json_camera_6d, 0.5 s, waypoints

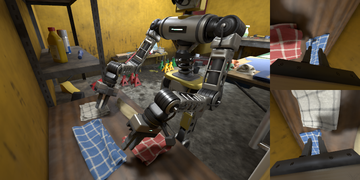R -179 84 658, -38 92 10, 74 24 63, 21. L -23 194 445, -58 77 27, -70 -29 -65, 23. Base. Camera 1269, -2 -89 -46
{"right": {"position": [-0.179, 0.084, 0.658], "rotation": [-0.552, -0.312, 0.773, 0.743, 0.237, 0.626], "gripper": 0.021}, "left": {"position": [-0.023, 0.194, 0.445], "rotation": [0.420, 0.566, -0.709, -0.702, -0.293, -0.649], "gripper": 0.023}, "base": [0.000, 0.000, 0.000]}

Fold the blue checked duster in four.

{"right": {"position": [-0.157, 0.028, 0.671], "rotation": [-0.565, -0.263, 0.782, 0.751, 0.228, 0.620], "gripper": 0.031}, "left": {"position": [-0.019, 0.149, 0.453], "rotation": [0.125, 0.403, -0.907, -0.864, -0.406, -0.299], "gripper": 0.028}, "base": [0.000, 0.000, 0.000]}
